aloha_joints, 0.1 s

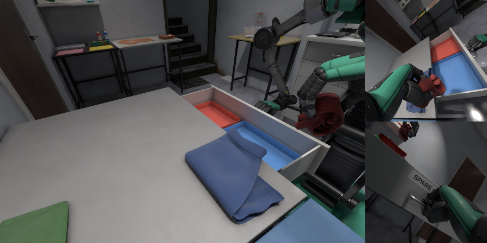R joints 31 61 -117 100 -78 -98 143, 277 -283 34, 79 -2 -62, 62 -1 79, 0, tips 15 42 123, 25 51 124, 5 50 124, -11 55 120, -26 58 109. L joints 81 38 -74 102 87 -58 -14, 489 -9 300, 3 -6 -100, -29 95 -7, 20, tips 15 -28 125, 21 -63 126, 3 -62 126, -12 -57 122, -28 -57 109. Torso joints 247. Base. Camera 875 117 487, -37 -73 -57, -88 48 -5
[1.406, 0.670, -1.291, 1.784, 1.521, -1.009, -0.241, 0.21, 0.015, -0.028, 0.125, 0.021, -0.063, 0.126, 0.003, -0.062, 0.126, -0.012, -0.057, 0.122, -0.028, -0.057, 0.109, 0.533, 1.059, -2.041, 1.753, -1.369, -1.707, 2.503, 0.00, 0.015, 0.042, 0.123, 0.025, 0.051, 0.124, 0.005, 0.050, 0.124, -0.011, 0.055, 0.120, -0.026, 0.058, 0.109, 0.247, 0.000, 0.000, 0.000]

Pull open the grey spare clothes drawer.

[1.406, 0.672, -1.291, 1.788, 1.520, -1.009, -0.239, 0.05, 0.015, -0.030, 0.124, 0.020, -0.061, 0.125, 0.004, -0.061, 0.125, -0.012, -0.056, 0.122, -0.028, -0.057, 0.109, 0.510, 1.060, -2.049, 1.758, -1.390, -1.733, 2.504, 0.00, 0.019, 0.069, 0.109, 0.020, 0.036, 0.117, 0.005, 0.047, 0.123, -0.011, 0.053, 0.119, -0.027, 0.056, 0.109, 0.247, 0.000, 0.000, 0.000]
